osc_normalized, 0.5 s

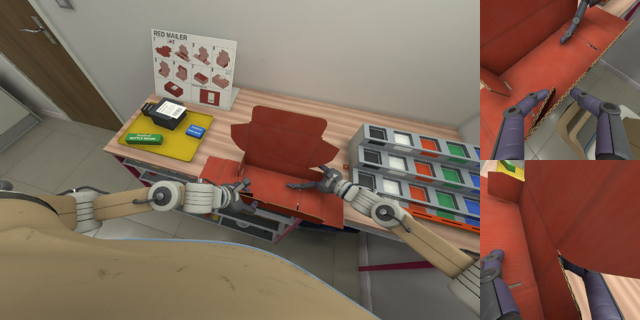R 494 -104 927, 55 77 -34, 82 -41 39, 64, tips 0 -93 135, 0 -12 125. L 308 53 941, 46 -46 -76, -71 -71 0, 33, tips 0 24 146, 0 -25 146. Base. Head 17 57. Camera 77 20 1530, 52 16 -84, 29 -96 0

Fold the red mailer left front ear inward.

[-0.001, 0.000, 0.005, 0.000, 0.000, 0.000, 0.30, 0.000, 0.034, 0.019, 0.000, 0.000, 0.000, -0.003, 0.001, 0.001, 0.000, 0.000, 0.000, 0.50, 0.000, 0.000, 0.000, 0.000, 0.000, 0.000, 0.000, 0.000, 0.000, 0.000, 0.000]
